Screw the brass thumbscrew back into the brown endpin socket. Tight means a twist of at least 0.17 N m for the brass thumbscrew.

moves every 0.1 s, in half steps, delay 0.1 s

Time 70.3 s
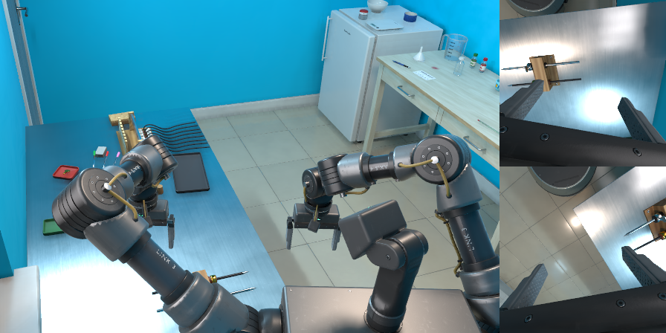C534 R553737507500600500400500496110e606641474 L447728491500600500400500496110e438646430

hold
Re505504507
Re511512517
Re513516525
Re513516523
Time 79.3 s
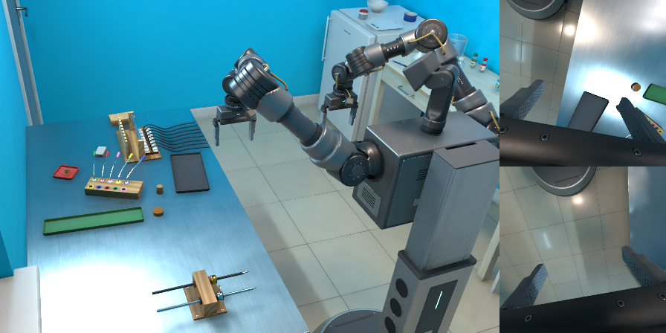C534 R590738672500600500408500462110e652644665 L496728621500600500408500462110e509646560

B500500500
B502500500
B508500502
B514500502
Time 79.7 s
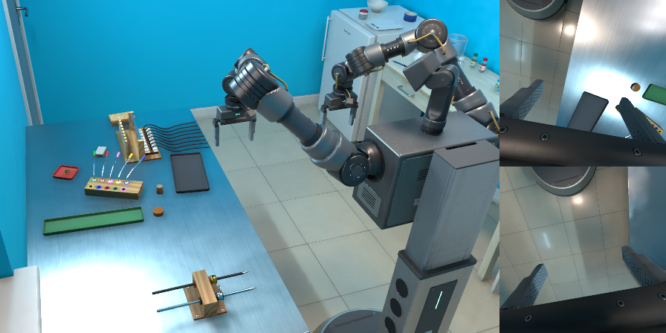C534 R590737672500600500408500461110e652644665 L496728620500600500408500461110e509646560

B520500501
B526500500
B533500501
B538499502
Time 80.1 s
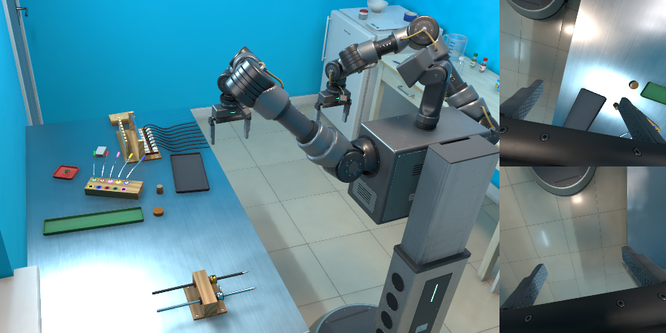C534 R584737678500600500409500459110e646644673 L492728624500600500409500459110e506646564

B543499504
B548499507
B553499510
B556499511
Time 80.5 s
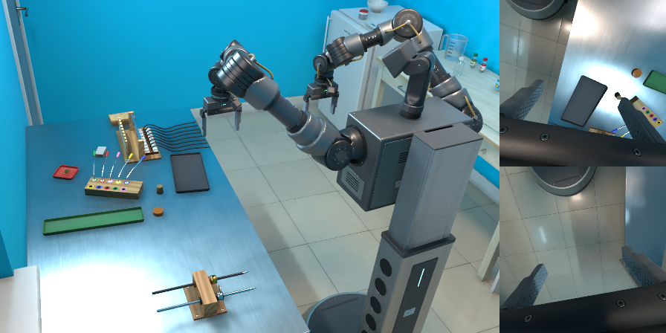C534 R573737694500600500410500457110e636644690 L483728637500600500410500457110e499646577

B561500514
B564500516
B566500516
B569500518
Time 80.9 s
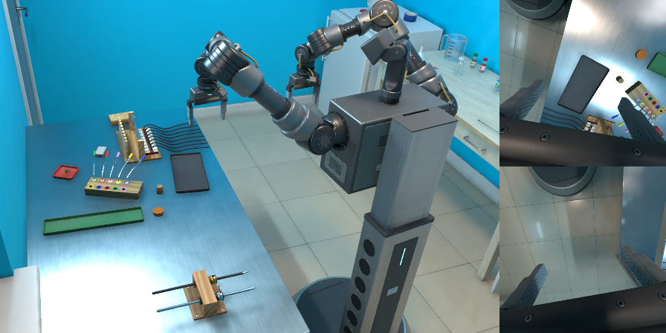C534 R557737715500600500412500453110e620644713 L469728654500600500412500453110e488646595

B571500519
B572500520
B571501521
L499500498 B571501521
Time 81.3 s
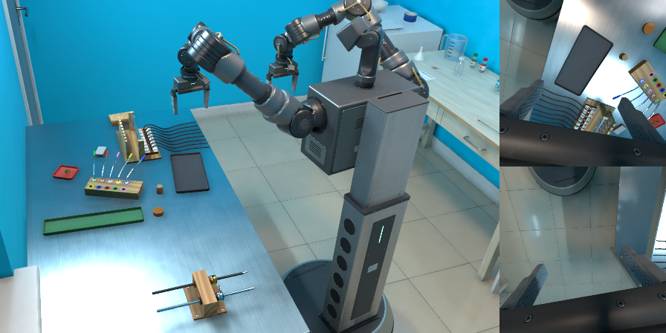C534 R537737739500600500414500448110e600644740 L453728674500600500414500448110e474646616

B572501518
L500500500 B570501518
B568501518
B567501517
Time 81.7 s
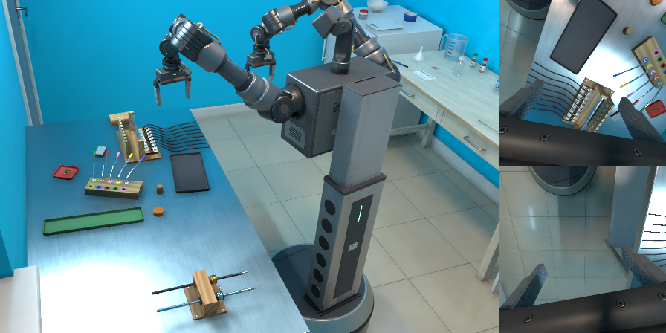C534 R515738761500600500418500443110e578644766 L434728691500600500418500443110e459646634

B563501517
B560501516
L503498497 B557500514
B553500513
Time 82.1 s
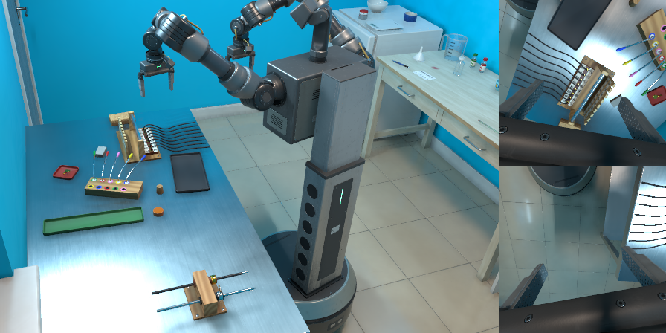C534 R494738780500600500421500439110e556644788 L417728706500600500421500439110e445646650

B548500514
B542500513
B537500510
B532500509
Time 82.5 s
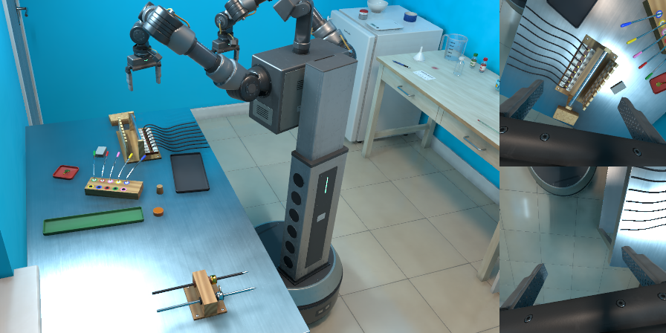C534 R477738794500600500423500436110e540644805 L403728717500600500423500436110e434646662

B527500508
B520500506
B514500503
B507500502
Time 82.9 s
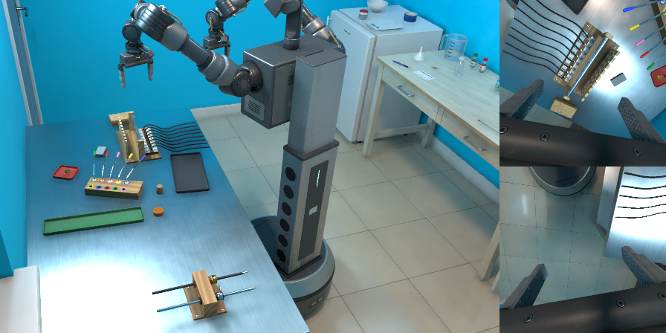C534 R468738801500600500424500435110e530644813 L395728723500600500424500435110e427646669

hold
hold
hold
hold
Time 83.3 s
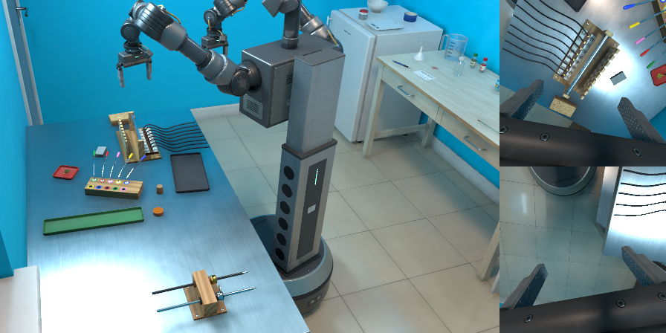C534 R467737802500600500425500434110e528644815 L395728723500600500425500434110e426646669

hold
hold
hold
hold
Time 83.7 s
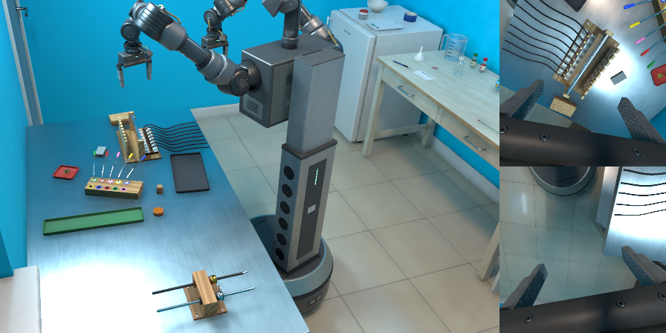C534 R467738802500600500425500434110e528644815 L395728723500600500425500434110e426646670

R500506500e500506500 L500506500e500506500
R500520500e500518500 L500518500e500518500
R500534500e500532500 L500532500e500532500
R500544500e499542503 L500544500e497542499
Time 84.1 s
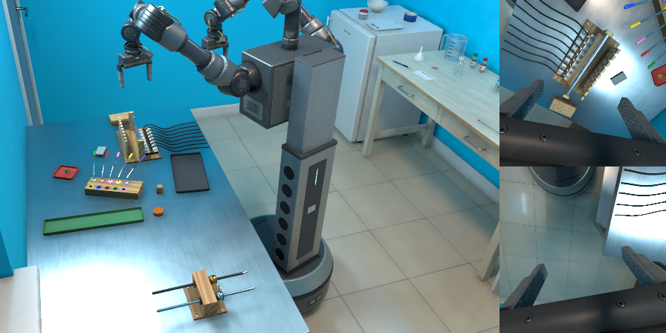C534 R467740802500600500425500434110e528646815 L395730723500600500425500434110e426648670

R500550500e497546503 L500552500e496546499
R501546502e498544501 L501546502e498544501
R501542502e500542500 L503542501e500544500
R502540499e500540500 L502540499e500542500
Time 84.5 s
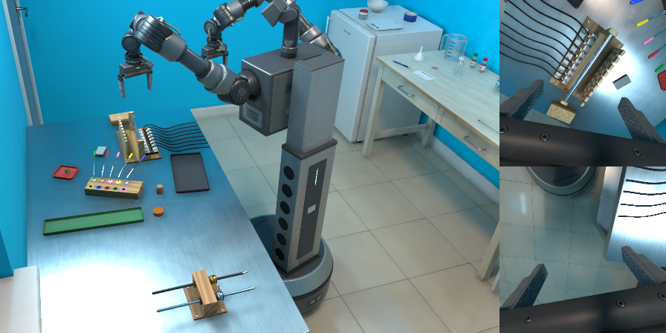C534 R467750802500600500425500434110e528656815 L395740723500600500425500434110e425658669

R502540499e500540500 L502540499e500540500
R500538500e500540500 L500538500e500538500
R500540500e500540500 L500540500e500540500
R500540500e500540500 L500540500e500540500
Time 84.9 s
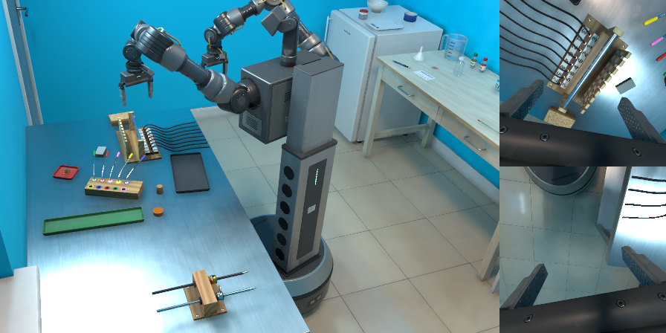C534 R467759802500600500425500434110e528665815 L395749723500600500425500434110e425667669

R500538500e500540500 L500538500e500540500
R500536500e502538499 L500536500e500540500
R502532499e504536499 L502532499e504536501
R502520499e505528496 L502520499e507526502
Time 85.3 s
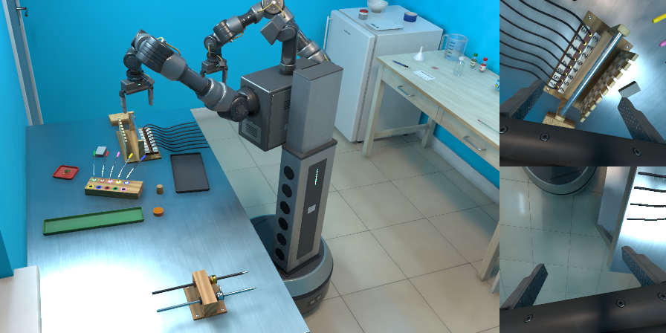C534 R467767802500600500425500434110e528673815 L395758723500600500425500434110e425676669

hold
hold
L501500502
hold
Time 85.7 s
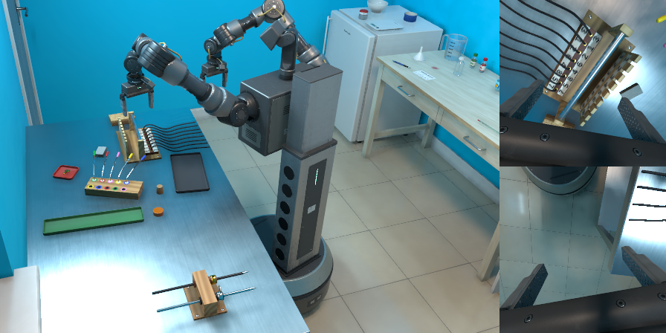C534 R467770802500600500425500434110e529677814 L395760723500600500425500434110e426679670

hold
L486506486501516502500
L471512472503534501500
R500500500 L459516462504550501500
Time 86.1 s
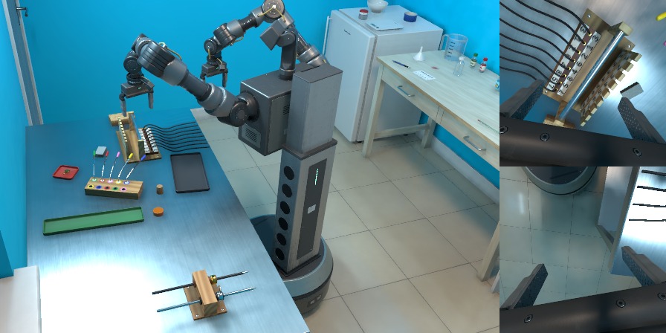C534 R467770802500600500425500434110e528677815 L394761722500600500422500438110e426679669

L452518456505564502460
L449518452505574502460
L447516453505582502460
L450514454507584502460
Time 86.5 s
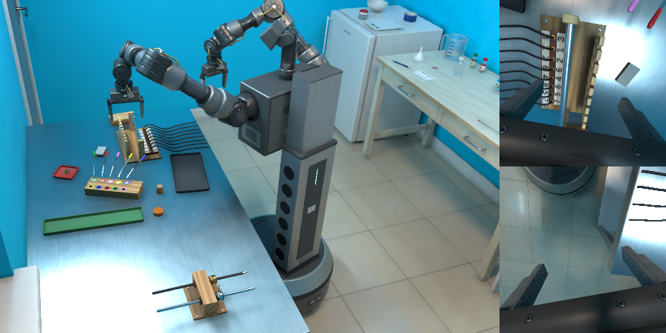C534 R467770802500600500425500434110e528677815 L383765713500600504402501479104e425683664

L450514454506584500460
L452512456506582500460
L454512459506582500472
L456512461506584498500
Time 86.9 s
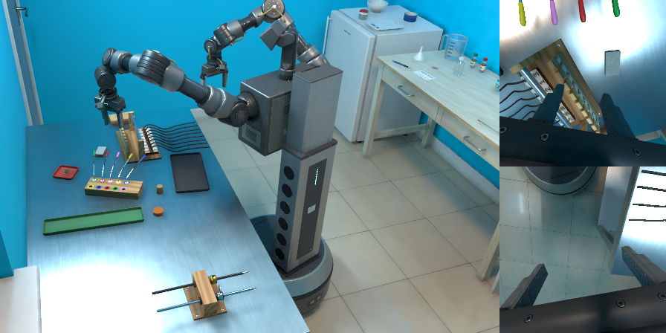C534 R467770802500600500425500434110e528677815 L372768703505599509409501541047e424684665

L456512461503584497500
L456512461503584497500
L459510462502582495500
L459510462502582495500
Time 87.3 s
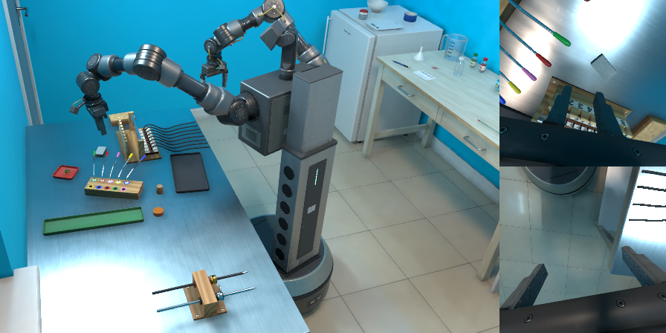C534 R467770802500600500425500434110e528677815 L363770694513599507451500587033e419685676

L459512464502582495500
L459514464500584494500
L461512463498582494500
L462514465498582494500
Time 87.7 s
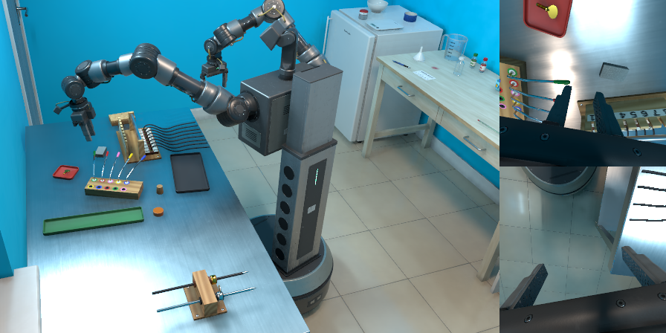C534 R467770802500600500425500434110e528677815 L353773686520598497512500599033e412691691

L462514465498584494500
L462516465496582495500
L463516467495582498500
L465518468495582498500
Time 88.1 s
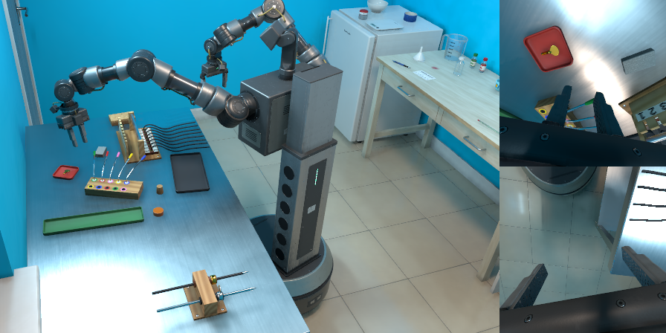C534 R467770802500600500425500434110e528677815 L345776678519597483568500573033e407699699

L465518468495584498500
L468522469493582498500
L468526471494580500500
L472528476496570501500
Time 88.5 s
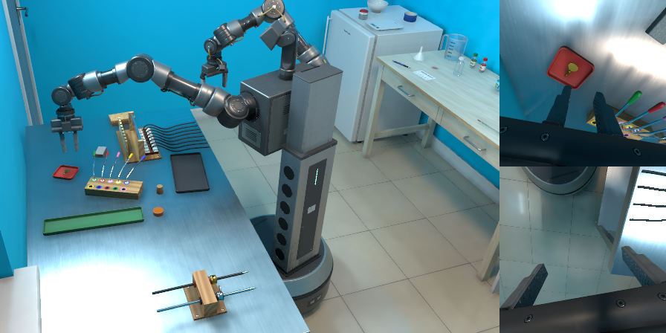C534 R467770802500600500425500434110e528677815 L337780671506595470598500518033e406702702

L478530480496558501500
L486532486496534501500
L493532492498512501500
L497520497
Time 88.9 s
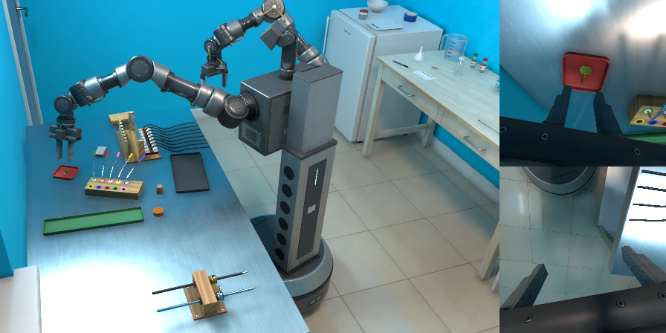C534 R467770802500600500425500434110e528677815 L332787666492594468597500476033e405704703

hold
hold
hold
hold
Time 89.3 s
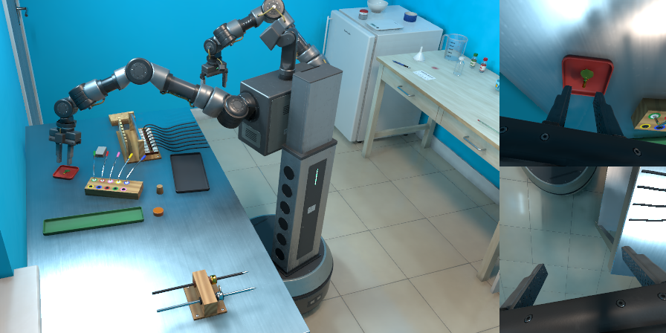C534 R467770802500600500425500434110e528677815 L332790666492594468597500475033e404706703

L500510500
L503522501501498502500
L504532501
L503536501500496500500
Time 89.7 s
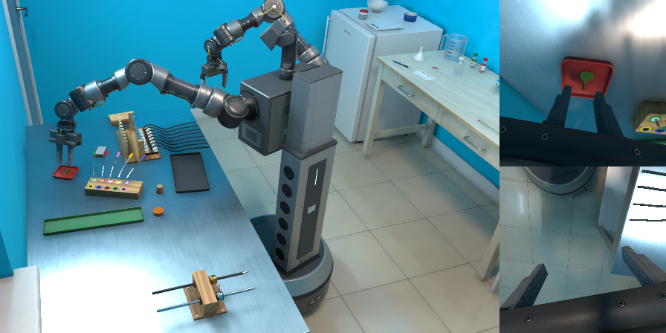C534 R467770802500600500425500434110e528677815 L332792666492594468597500476033e404707703

L502532499
L502524499
L503518501
L501510502
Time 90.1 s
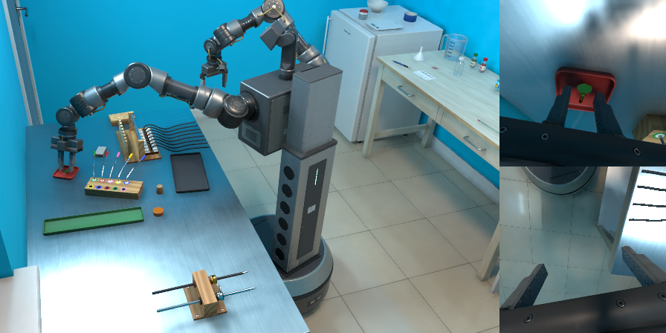C534 R467770802500600500425500434110e528677815 L332799666492594468597500478033e403711703

hold
hold
hold
L500500500
L499498503500502500467
